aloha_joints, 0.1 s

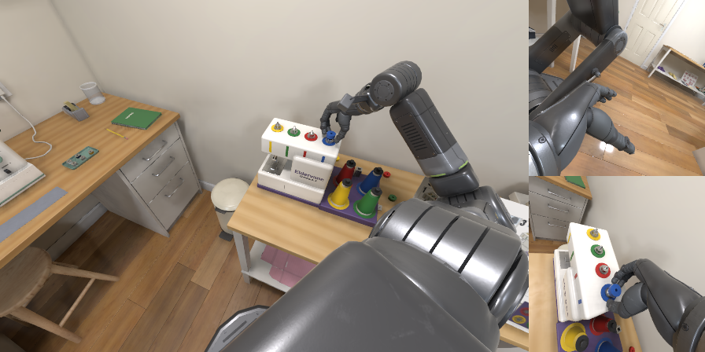R joints -18 58 47 118 62 -89 13, 333 -518 1025, -1 0 -100, 98 -20 -1, 33, tips 15 23 124, 24 72 126, 6 71 125, -10 42 57, -21 39 53. L joints -2 17 -26 30 41 -94 -107, -83 334 539, -77 44 -47, 51 86 -3, 96, tips 15 12 123, 21 -106 124, 4 -106 125, -13 -107 122, -28 -104 102. Torso joints 332. Base. Head -37 49. Camera 58 -49 1420, 51 -40 -76, -61 -80 1
[-0.030, 0.303, -0.462, 0.531, 0.713, -1.632, -1.867, 1.00, 0.015, 0.012, 0.123, 0.021, -0.106, 0.124, 0.004, -0.106, 0.125, -0.013, -0.107, 0.122, -0.028, -0.104, 0.102, -0.309, 1.020, 0.820, 2.055, 1.086, -1.546, 0.222, 0.34, 0.015, 0.023, 0.124, 0.024, 0.072, 0.126, 0.006, 0.071, 0.125, -0.010, 0.042, 0.057, -0.021, 0.039, 0.053, 0.332, 0.000, 0.000, 0.000, -0.650, 0.851]

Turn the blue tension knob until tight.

[-0.029, 0.303, -0.463, 0.530, 0.713, -1.633, -1.867, 1.00, 0.015, 0.012, 0.123, 0.021, -0.106, 0.124, 0.004, -0.106, 0.125, -0.013, -0.107, 0.122, -0.028, -0.104, 0.102, -0.282, 1.068, 0.818, 1.852, 1.429, -1.528, -0.367, 0.34, 0.015, 0.023, 0.124, 0.024, 0.070, 0.126, 0.006, 0.070, 0.126, -0.010, 0.041, 0.063, -0.022, 0.039, 0.056, 0.332, 0.000, 0.000, 0.000, -0.650, 0.851]
